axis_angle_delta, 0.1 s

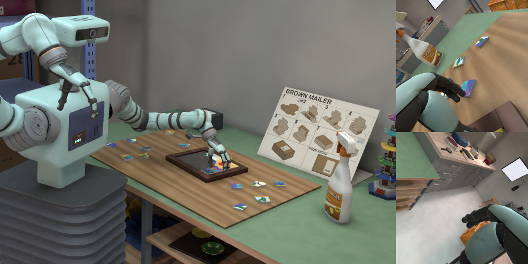R 363 -392 505, 0 0 -100, 100 0 0, 81, tips 13 -10 103, 18 89 104, 3 90 105. L 378 454 69, 8 -3 -100, -97 25 -8, 57, tips 12 -5 105, 18 -75 106, 3 -74 105. Base. Camera 1137 -1366 874, -40 86 -32, 90 44 5

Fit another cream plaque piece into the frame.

right position: 0.0 0.0 0.0
left position: 3.5 -1.3 0.2; rotation: 0.08 0.36 0.93 8.9; gripper: 5.8; thumb: 0.0 0.0 0.0; index: 0.0 0.0 0.0; middle: 0.0 0.0 0.0
base: 0.0 0.0 0.0
